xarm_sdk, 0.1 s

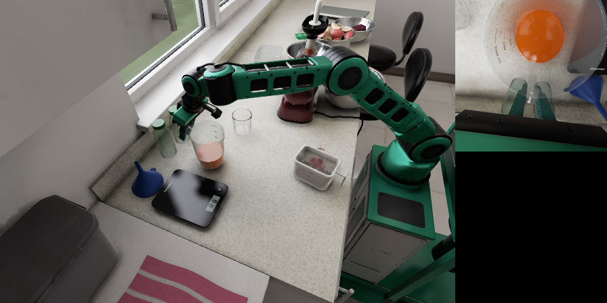R 1047 231 994, 40 -5 -91, 12 99 -1, 22. Camera 585 756 1603, 33 -60 -73, -91 -41 -7
arm.set_servo_cartesian([1046.7, 230.8, 994.2, -179.6, 23.8, 173.2])
arm.set_gripper_position(146)

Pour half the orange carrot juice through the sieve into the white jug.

arm.set_servo_cartesian([1038.9, 232.8, 1018.5, -180.7, 23.3, 174.3])
arm.set_gripper_position(2)
